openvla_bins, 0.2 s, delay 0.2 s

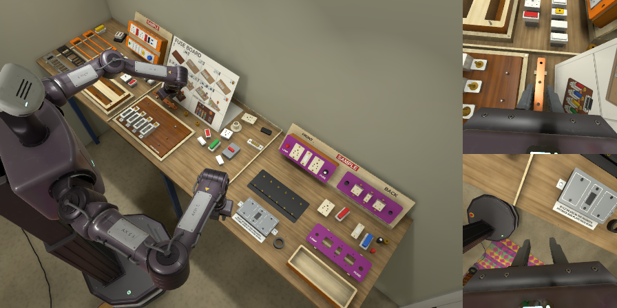R -52 233 1197, -1 53 85, 98 16 -10, 37. L -346 -300 1630, -43 12 89, 67 -62 41, 26. Base. Camera 1270, 0 -53 -85

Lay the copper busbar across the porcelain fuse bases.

128 128 128 128 128 128 87 128 130 131 128 128 128 61 128 128 128
